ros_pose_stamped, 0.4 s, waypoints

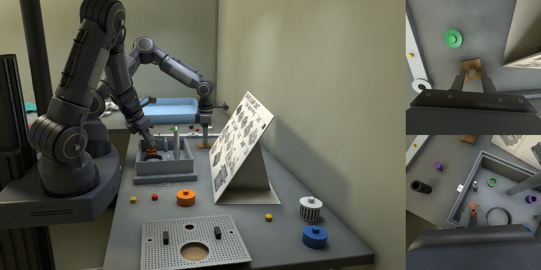R 294 110 76, 39 23 -89, 50 -87 0, 13. L 531 235 39, 0 -1 -100, -17 -98 1, 38. Base. Camera 309 -995 451, 16 94 -30, 99 -17 1
right_pose: {position: {x: 0.2939, y: 0.1103, z: 0.0756}, orientation: {x: -0.939, y: -0.253, z: -0.226, w: 0.059}}
right_gripper: {position: 0.0130}
left_pose: {position: {x: 0.5305, y: 0.2354, z: 0.0389}, orientation: {x: 0.996, y: -0.087, z: -0.001, w: 0.003}}
left_gripper: {position: 0.0377}
base: {forward: 0.0000, left: 0.0000, turn_left: 0.000}

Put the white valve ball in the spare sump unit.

right_pose: {position: {x: 0.2939, y: 0.1103, z: 0.0556}, orientation: {x: -0.939, y: -0.252, z: -0.226, w: 0.062}}
right_gripper: {position: 0.0003}
left_pose: {position: {x: 0.5289, y: 0.2377, z: 0.0249}, orientation: {x: 0.996, y: -0.093, z: 0.000, w: 0.002}}
left_gripper: {position: 0.0030}
base: {forward: 0.0002, left: 0.0002, turn_left: 0.000}
